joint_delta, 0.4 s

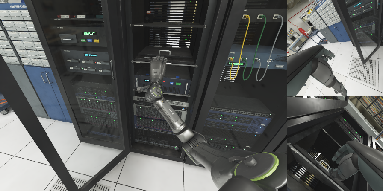R joints 30 30 103 -60 -53 51, 755 -549 1061, 64 -76 -15, 21 -2 98, 28, tips 18 33 148, 25 78 149, 5 79 149, -15 79 145, -33 82 130. L joints 22 136 124 119 -54 37, 444 406 1183, 0 0 -100, -100 0 0, 114, tips 18 13 147, 25 -124 148, 5 -124 149, -15 -125 145, -33 -123 122. Torso joints 580. Camera 130 -47 1331, 72 -45 -53, -53 -85 0

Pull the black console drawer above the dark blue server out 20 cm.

R530520410469510600501t500499500i500501500m500500500r500500500l500500499
